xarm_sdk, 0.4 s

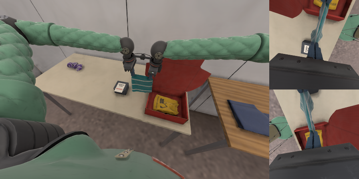R 621 58 297, 15 12 -98, 99 1 15, 2. L 621 184 296, 15 -12 -98, -99 -1 -15, 2. Base. Head 17 49. Camera 139 21 711, 62 20 -76, 29 -96 0
right.set_servo_cartesian([620.8, 57.9, 297.1, 171.4, -6.6, 91.4])
right.set_gripper_position(18)
left.set_servo_cartesian([620.6, 184.0, 296.2, -171.3, -6.8, -90.6])
left.set_gripper_position(14)
base.move(0.0, 0.0, 0.0)
head.move(17.1, 48.7)

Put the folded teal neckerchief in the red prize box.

right.set_servo_cartesian([620.7, 60.3, 297.0, 171.4, -6.5, 91.4])
right.set_gripper_position(26)
left.set_servo_cartesian([620.6, 186.4, 295.9, -171.3, -7.0, -90.6])
left.set_gripper_position(23)
base.move(-1.4, -9.3, 0.0)
head.move(17.0, 48.7)
